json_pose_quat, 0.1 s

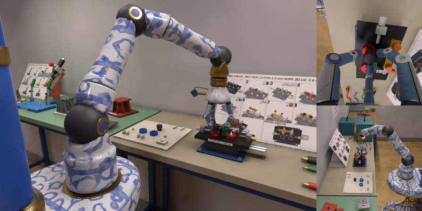R 480 -214 98, 0 1 -100, 92 -39 -1, 37, tips 0 -26 146, 23 13 147, -23 13 146. Base. Camera -300 -450 389, 82 52 -26, 53 -85 -2
{"arm": {"position": [0.480, -0.214, 0.098], "rotation": [0.004, -0.835, -0.551, -0.002], "gripper": 0.037, "thumb": [0.000, -0.026, 0.146], "index": [0.023, 0.013, 0.147], "middle": [-0.023, 0.013, 0.146]}, "base": [0.000, 0.000, 0.000]}

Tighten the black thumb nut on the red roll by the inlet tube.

{"arm": {"position": [0.480, -0.214, 0.099], "rotation": [0.005, -0.686, -0.728, -0.001], "index": [0.023, 0.014, 0.147], "middle": [-0.024, 0.013, 0.146]}}
